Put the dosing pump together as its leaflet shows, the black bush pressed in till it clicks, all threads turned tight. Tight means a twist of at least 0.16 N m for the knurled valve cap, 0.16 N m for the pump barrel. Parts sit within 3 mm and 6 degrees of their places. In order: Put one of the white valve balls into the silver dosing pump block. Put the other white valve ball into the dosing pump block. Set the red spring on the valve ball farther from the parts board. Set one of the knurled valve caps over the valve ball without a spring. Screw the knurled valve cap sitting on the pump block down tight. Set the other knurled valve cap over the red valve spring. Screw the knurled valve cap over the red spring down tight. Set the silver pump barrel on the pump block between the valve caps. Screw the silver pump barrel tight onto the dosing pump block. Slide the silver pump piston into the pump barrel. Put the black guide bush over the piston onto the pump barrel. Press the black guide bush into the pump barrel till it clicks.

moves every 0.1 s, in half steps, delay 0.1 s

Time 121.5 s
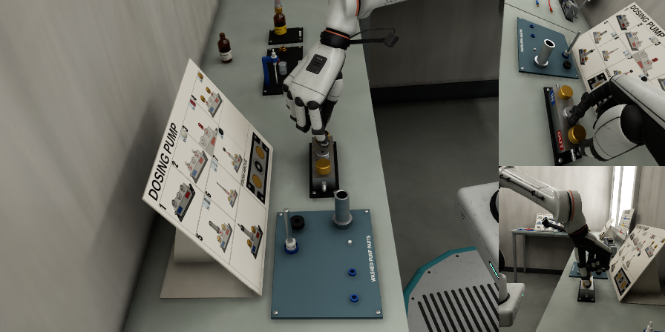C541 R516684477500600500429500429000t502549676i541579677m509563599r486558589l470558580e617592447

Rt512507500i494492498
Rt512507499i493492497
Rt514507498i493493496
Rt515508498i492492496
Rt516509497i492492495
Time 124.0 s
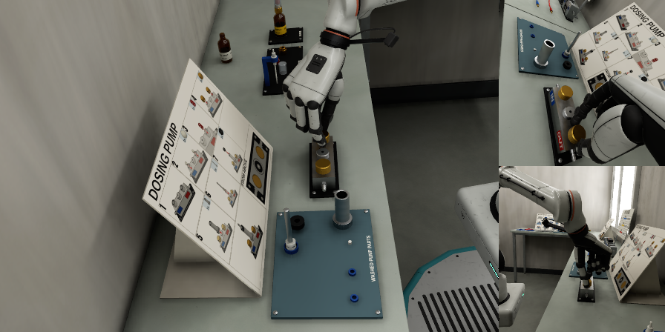C541 R516684477500600500429500429007t507545677i534584679m509563599r486558589l470558580e617592447

Rt516512496i492489495
Rt514514496i494488496
Rt511515496
Rt504499500i498501500
Rt501496500i499504500
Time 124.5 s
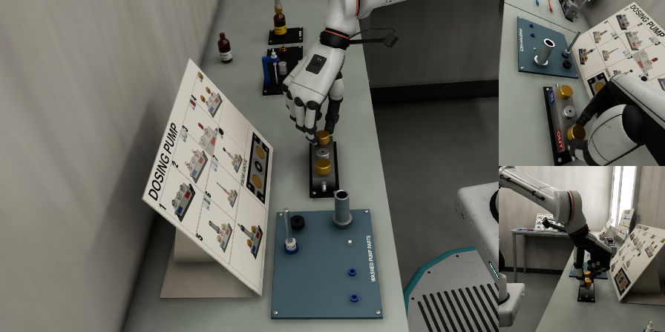C541 R515684478500600500429500429014t523541677i522590679m509563599r486558589l470558580e617592447

Rt500495500
R502500498t494497499i505502499
Rt485501500i513499500
Rt480507500i518494500
Rt483510500i516491500
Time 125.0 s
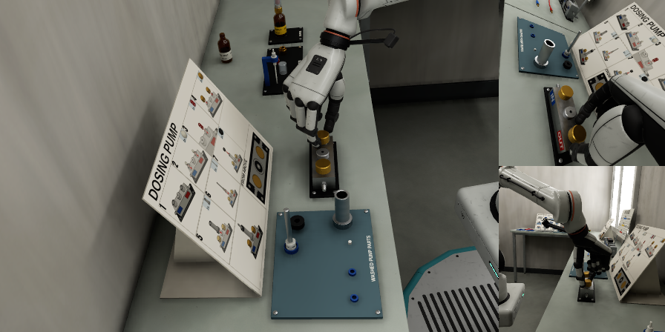C541 R516684477500600500429500429019t512537677i531592678m509563599r486558589l470558580e617592447

Rt493511499i508491499
Rt504512499i499490498
Rt510513499i493487497
Rt512509500i493490498
Rt512508500i494492498
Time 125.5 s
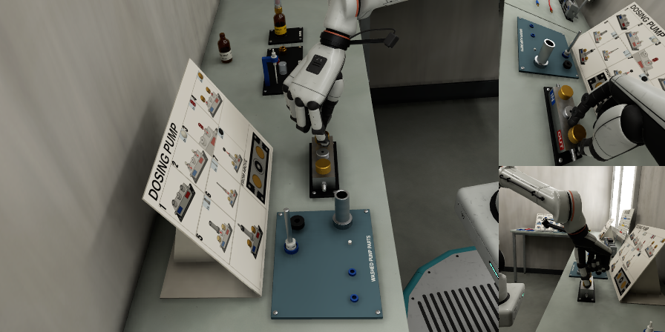C541 R516684477500600500429500430001t503548677i540579678m509563599r486558589l470558580e617592447

Rt513508499i494493497
Rt513509498i493493496
Rt515509497i492493496
Rt515510497i491492496
Rt516512496i492490496
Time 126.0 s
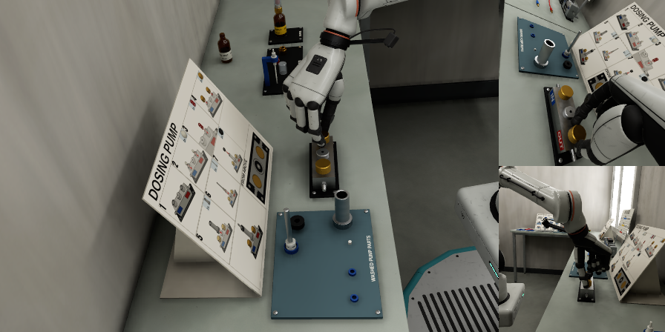C541 R515684477500600500429500429011t512542677i531586678m509563599r486558589l470558580e617592447

Rt514513496i493489496
Rt512515496
Rt505500500i496501500
Rt503498500i498504500
Rt502496500i498505500
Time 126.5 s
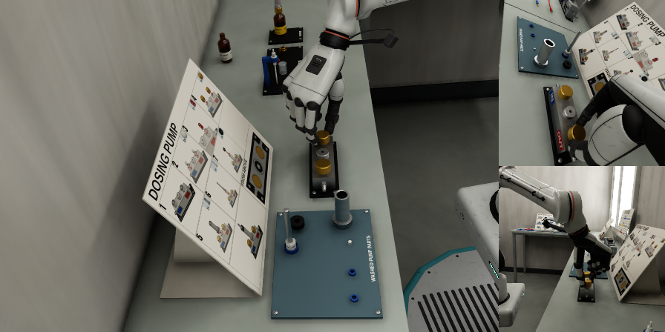C541 R515684477500600500429500429015t522540677i522589679m509563599r486558589l470558580e617592447

Rt498497499i502504499
Rt489499500i510501500
Rt481505500i517495500
Rt481510500i518490500
Rt489511499i511490499
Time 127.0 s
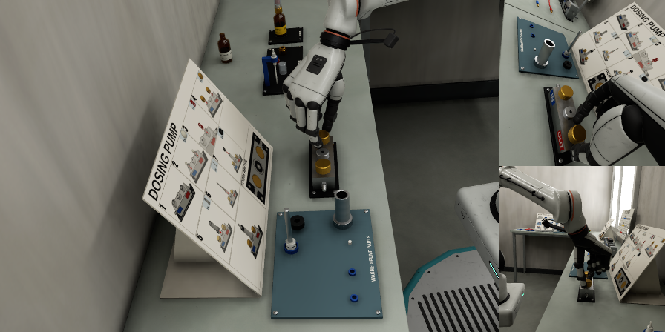C541 R515684477500600500429500430015t508539677i535589678m509563599r486558589l470558580e617592447

Rt500511499i502491499
Rt508512499i494488497
Rt510513499i492487497
Rt512509500i494492498
Rt512508499i494493497
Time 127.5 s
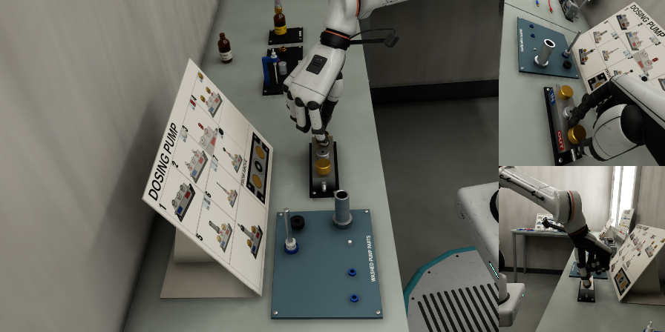C541 R516684477500600500429500430002t503548677i539579678m509563599r486558589l470558580e617592447

R500500500t514508498i494493496
Rt515509498i493493496
Rt515509497i491492496
Rt515511497i491491496
Rt514512496i492489496
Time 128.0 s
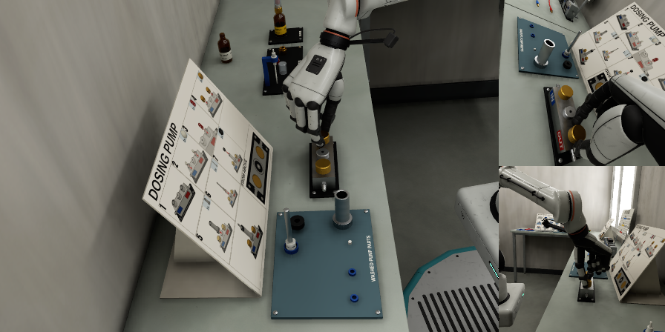C541 R515684477500600500429500429012t514542677i529587678m509563599r486558589l470558580e617592447

Rt513514496i495488496
Ri497487496
Rt504499500i498502500
Rt502496500i499505500
Rt500496500
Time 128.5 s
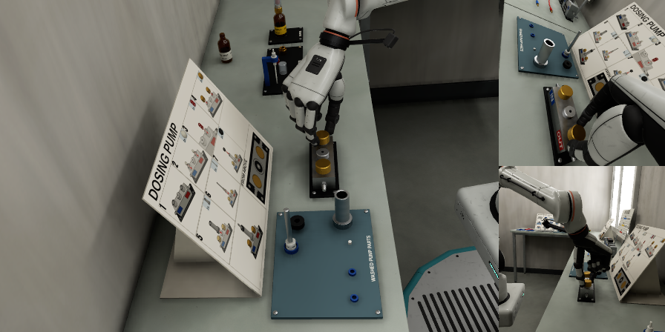C541 R515684477500600500429500429017t523539677i522591678m509563599r486558589l470558580e617592447

Rt492498500i506502500
Rt484503500i515498500
Rt480508500i519492500
Rt485511499i514490499
Rt495511499i505491499
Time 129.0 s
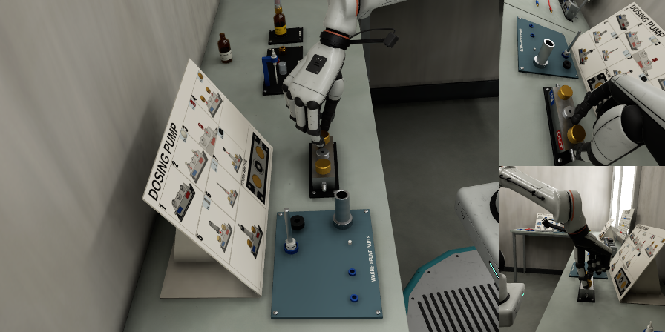C541 R515684477500600500429500430009t502543677i541585678m509563599r486558589l470558580e617592447

Rt505512499i497489498
Rt510513499i493487497
Rt512508500i494491498
Ri494492497
Rt513507499i493493497
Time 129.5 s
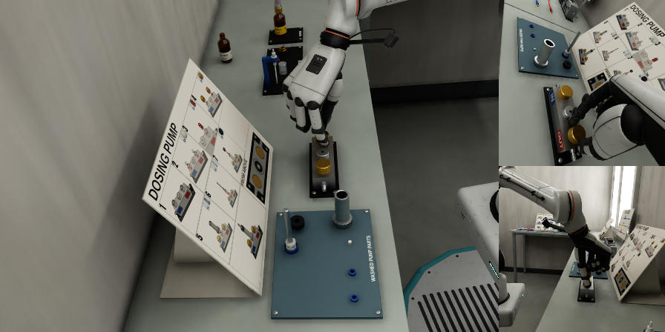C541 R515684477500600500429500430002t504548677i539580678m509563599r486558589l470558580e617592447

Rt514508498i492493496
Rt515508497i491492496
Rt516510497i492491496
Rt515512496i492490495
Rt514514496i493488496
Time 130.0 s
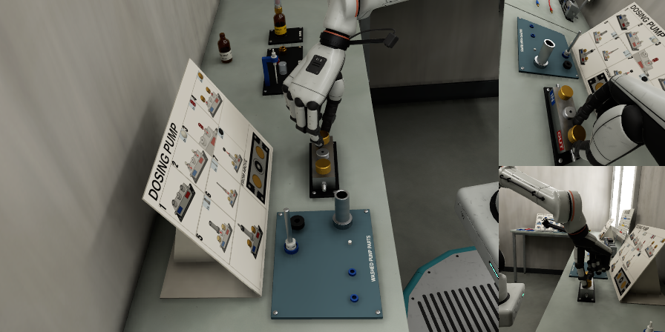C541 R515684477500600500429500429012t514541677i529587679m509563599r486558589l470558580e617592447

Rt512515496
Rt505500500i497501500
Rt502497500i499503500
Rt501496499i499504499
Rt496497499i503503499
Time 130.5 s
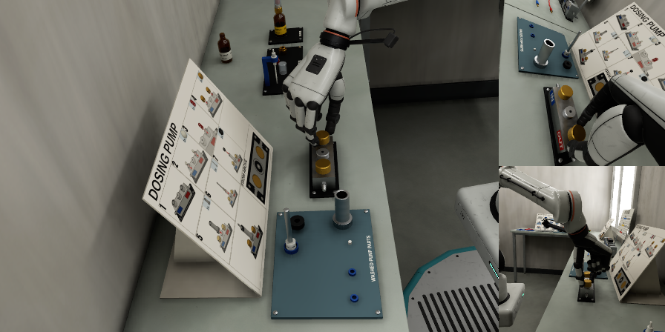C541 R515684477500600500429500429017t523538677i521591679m509563599r486558589l470558580e617592447

Rt487500500i512500500
Rt480506500i518494500
Rt481510500i517490500
Rt491511500i509491500
Rt502512500i500490499
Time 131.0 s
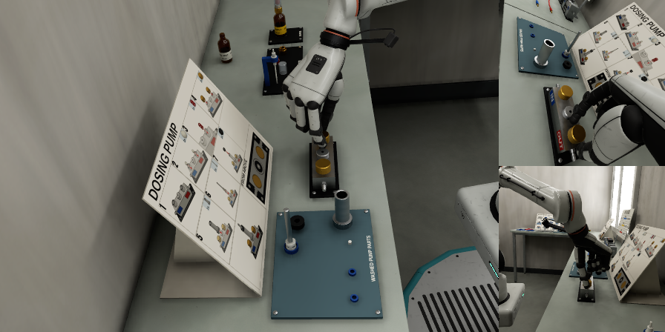C541 R515684477500600500429500430009t501544677i541585678m509563599r486558589l470558580e617592447

Rt510513499i494487497
Rt511512498i493488496
Rt512508499i494492497
Rt513507499i494492497
Rt514507499i493493497
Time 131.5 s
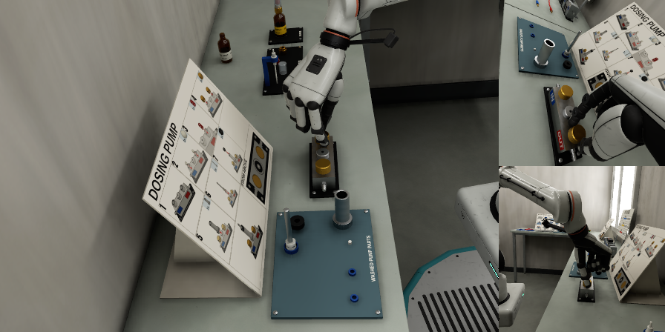C541 R515684477500600500429500429002t504548677i539580678m509563599r486558589l470558580e617592447

Rt515508498i492493496
Rt516509497i491492495
R502500500t516511496i491491495
Rt515512496i492489496
Rt513514496i495487496
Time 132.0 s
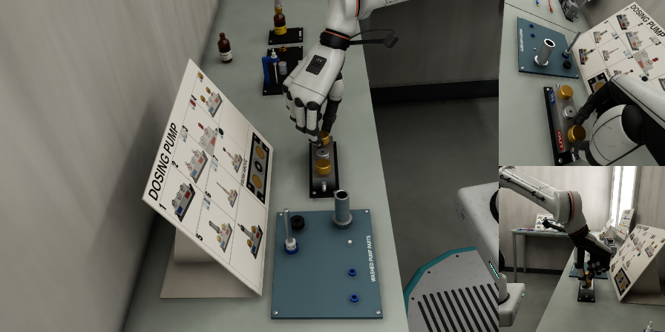C541 R515684477500600500429500429013t515541677i527588678m509563599r486558589l470558580e617592447

Rt510515496
Rt503498500i498502500
Rt501495500i499505500
Rt498496500i501504500
Rt490499500i508501500
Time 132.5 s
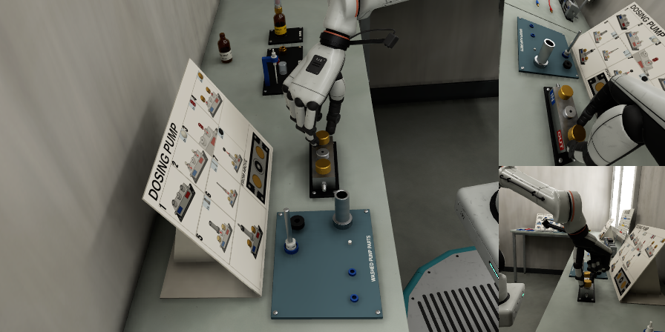C541 R516684477500600500429500429020t523537677i522593678m509563599r486558589l470558580e617592447

Rt483504500i516496500
Rt480509500i518491500
Rt487510500i513490500
Rt497511499i504492499
Rt507513499i496489497
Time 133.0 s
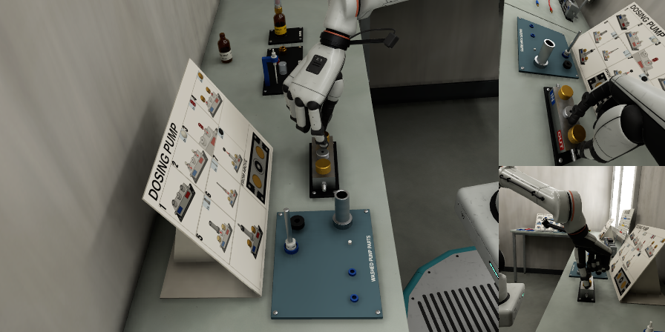C541 R516684477500600500429500430004t501547677i543582678m509563599r486558589l470558580e617592447

Rt510513498i492487496
Rt512508500i494491498
Ri494492497
Rt513507499i493493497
Rt514508498i492493496
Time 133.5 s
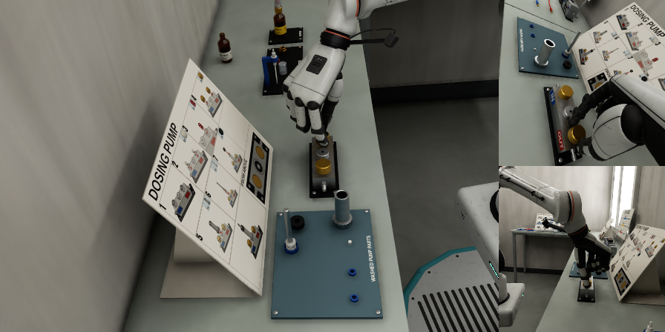C541 R516684477500600500429500429003t505547677i539581678m509563599r486558589l470558580e617592447

Rt515509497i491492496
Rt515511496i491491495
Rt515512496i492489496
Rt513514496i494488496
Rt510515496
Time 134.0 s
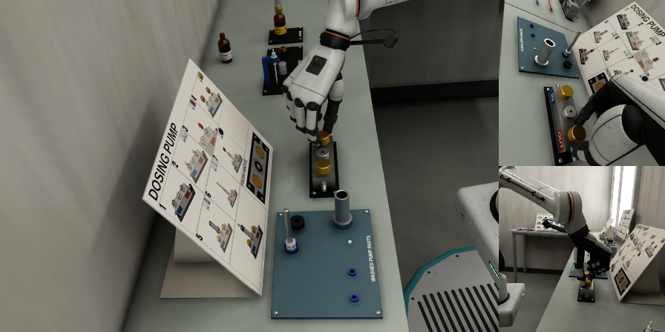C541 R515684477500600500429500429013t518541677i525588678m509563599r486558589l470558580e617592447

Rt504499500i498501500
Rt502496500i499504500
Rt501495500i499505500
Rt495497500i505503500
Rt485502500i513499500
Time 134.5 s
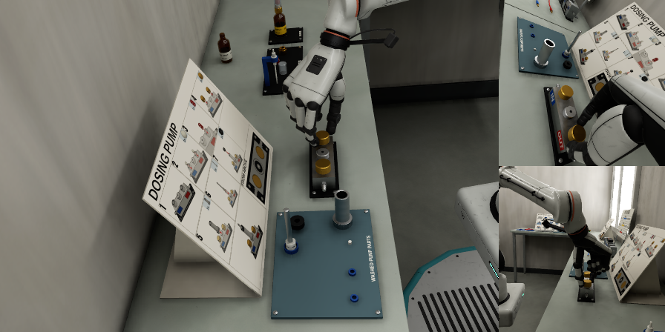C541 R516684477500600500429500429020t522536677i523593678m509563599r486558589l470558580e617592447

Rt479508500i518493500
Rt482511499i516490499
Rt493511499i508491499
Rt504512499i499490498
Rt510513499i493487497
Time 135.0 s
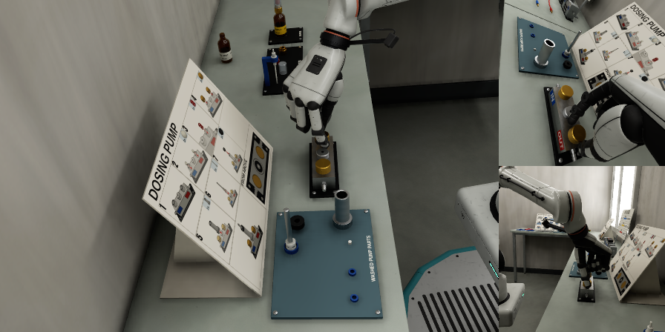C541 R516684477500600500429500430002t501548676i542580677m509563599r486558589l470558580e617592447

Rt512509500i493491498
Rt512508500
Rt513507499i494493497
Rt514508498i493492496
Rt515508497i492492495
